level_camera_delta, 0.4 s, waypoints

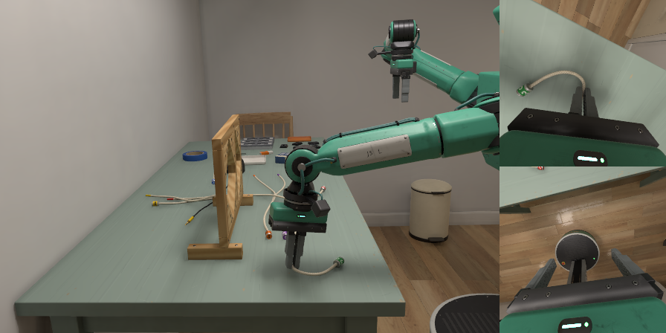R 496 153 1417, 0 100 0, 10 0 100, 110. L 69 416 797, -14 99 -8, -98 -15 -12, 4. Base. Camera 1243, -1 25 97, 100 5 0

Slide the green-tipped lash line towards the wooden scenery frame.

R500500500 L492508479498500502496
